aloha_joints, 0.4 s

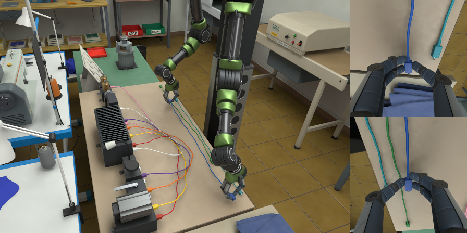R joints -18 -25 93 10 -105 22, 182 -181 843, 3 -8 -100, 100 -5 3, 9, tips 0 -15 145, 12 9 147, -12 12 147. L joints 57 14 54 -36 -86 -52, 251 605 843, 3 8 -100, -100 10 -2, 10, tips 0 14 145, 12 -12 146, -12 -13 147. Torso joints 845. Base. Camera 822 1160 1768, -37 -73 -58, -90 43 4
[0.993, 0.239, 0.946, -0.625, -1.493, -0.907, 0.08, 0.000, 0.014, 0.145, 0.012, -0.012, 0.146, -0.012, -0.013, 0.147, -0.312, -0.445, 1.627, 0.170, -1.833, 0.380, 0.07, 0.000, -0.015, 0.145, 0.012, 0.009, 0.147, -0.012, 0.012, 0.147, 0.845, 0.000, 0.000, 0.000]

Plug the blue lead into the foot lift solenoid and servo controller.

[0.950, 0.172, 1.062, -0.618, -1.523, -0.949, 0.00, 0.000, 0.000, 0.139, 0.012, -0.002, 0.142, -0.012, 0.000, 0.142, -0.269, -0.433, 1.635, 0.103, -1.867, 0.276, 0.00, 0.000, 0.006, 0.136, 0.012, -0.005, 0.140, -0.012, -0.006, 0.139, 0.845, 0.000, 0.000, 0.000]
